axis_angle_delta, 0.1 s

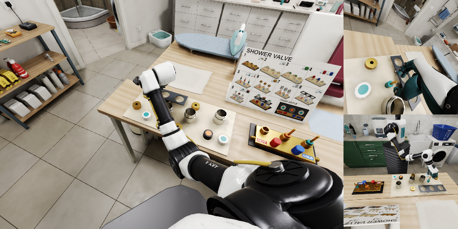R 594 -249 111, 0 0 -100, 98 -20 0, 36, tips 15 22 124, 24 73 125, 6 72 125, -10 40 66, -21 39 60. Base. Camera 81 -41 630, 54 -32 -78, -48 -88 2

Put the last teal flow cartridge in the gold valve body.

position: 0.1 0.0 -0.9; rotation: 0.61 -0.61 0.51 0.1; gripper: 3.5; thumb: -0.1 0.0 0.0; index: 0.0 0.0 0.0; middle: 0.0 0.0 0.0; ring: 0.0 0.0 -0.1; little: 0.0 0.0 0.0
base: 0.0 0.0 0.0
